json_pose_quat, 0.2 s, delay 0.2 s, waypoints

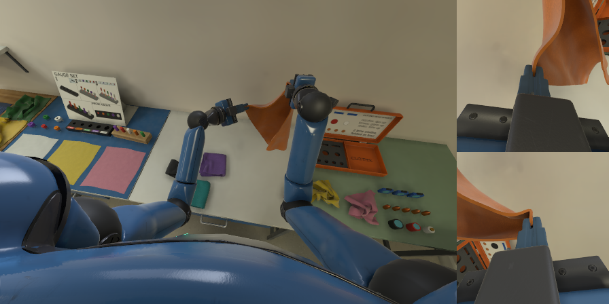R 657 -127 1300, 92 8 -38, 37 5 93, 3. L 641 39 1177, 70 -67 -25, -62 -41 -66, 3. Base. Head 10 58. Camera 98 12 1688, 52 9 -85, 17 -98 0
{"right": {"position": [0.657, -0.127, 1.300], "rotation": [0.382, 0.557, 0.616, 0.407], "gripper": 0.003}, "left": {"position": [0.641, 0.039, 1.177], "rotation": [0.001, 0.573, -0.542, 0.614], "gripper": 0.003}, "base": [0.000, 0.000, 0.000], "head": [0.174, 1.013]}

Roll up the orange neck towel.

{"right": {"position": [0.670, -0.145, 1.290], "rotation": [0.351, 0.522, 0.652, 0.423], "gripper": 0.000}, "left": {"position": [0.660, 0.047, 1.202], "rotation": [-0.074, 0.541, -0.606, 0.579]}, "head": [0.176, 1.013]}
